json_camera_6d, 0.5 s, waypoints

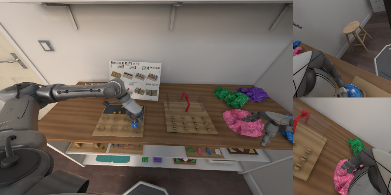R 491 152 449, 0 74 67, 24 -65 72, 104, tips 9 -10 133, 25 112 135, 6 113 135, -11 113 131. L -67 142 574, 0 74 67, -87 -33 37, 2, tips 17 -37 122, 19 -62 124, 7 -47 80, -11 -43 70. Base. Head 14 42. Camera 1373, 0 -74 -67
{"right": {"position": [0.491, 0.152, 0.449], "rotation": [-0.970, -0.160, 0.180, 0.241, -0.649, 0.721], "gripper": 0.104, "thumb": [0.009, -0.010, 0.133], "index": [0.025, 0.112, 0.135], "middle": [0.006, 0.113, 0.135], "ring": [-0.011, 0.113, 0.131]}, "left": {"position": [-0.067, 0.142, 0.574], "rotation": [-0.496, 0.582, -0.644, -0.868, -0.333, 0.368], "gripper": 0.002, "thumb": [0.017, -0.037, 0.122], "index": [0.019, -0.062, 0.124], "middle": [0.007, -0.047, 0.080], "ring": [-0.011, -0.043, 0.070]}, "base": [0.000, 0.000, 0.000], "head": [0.244, 0.733]}

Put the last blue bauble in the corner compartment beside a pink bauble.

{"right": {"position": [0.491, 0.152, 0.448], "rotation": [-0.970, -0.160, 0.181, 0.241, -0.650, 0.721], "gripper": 0.104, "thumb": [0.009, -0.010, 0.133], "index": [0.025, 0.112, 0.135], "middle": [0.007, 0.113, 0.135], "ring": [-0.011, 0.113, 0.131]}, "left": {"position": [-0.129, 0.053, 0.604], "rotation": [-0.226, 0.653, -0.723, -0.974, -0.151, 0.168], "gripper": 0.000, "thumb": [0.018, -0.046, 0.120], "index": [0.021, -0.054, 0.120], "middle": [0.007, -0.048, 0.073], "ring": [-0.011, -0.043, 0.064]}, "base": [0.000, 0.000, 0.000], "head": [0.244, 0.733]}
